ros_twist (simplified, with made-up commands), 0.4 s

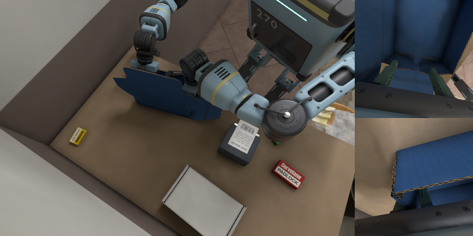R 550 -246 30, 38 29 -88, -58 82 2, 20. L 429 -54 82, 1 0 -100, -83 -55 -1, 72. Base. Camera 694 264 818, -20 -34 -92, -81 59 -5

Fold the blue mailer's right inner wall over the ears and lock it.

right_twist: {linear: {x: 0.000, y: -0.001, z: 0.000}, angular: {x: -0.01, y: -0.01, z: 0.00}}
right_gripper: {position: 0.008}
left_twist: {linear: {x: 0.000, y: 0.000, z: 0.000}, angular: {x: 0.00, y: 0.00, z: 0.00}}
left_gripper: {position: 0.073}
cmd_vel: {linear: {x: 0.000, y: 0.000}, angular: {z: 0.000}}
